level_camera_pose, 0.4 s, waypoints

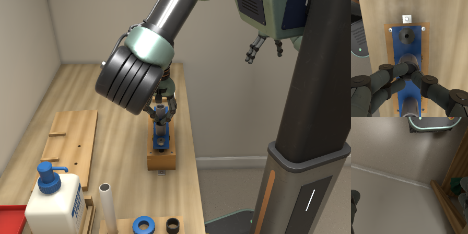R 367 563 1191, 0 100 0, -93 0 -38, 126, tips 0 -75 146, 12 74 147, -12 74 147. L -42 591 803, -1 100 0, -100 -1 5, 5, tips 0 11 145, 12 -10 146, -12 -12 146. Base. Camera 751, 1 59 81, 100 -1 0
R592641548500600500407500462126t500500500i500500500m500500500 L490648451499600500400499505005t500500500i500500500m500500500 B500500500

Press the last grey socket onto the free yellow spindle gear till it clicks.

Li500499500m500502500
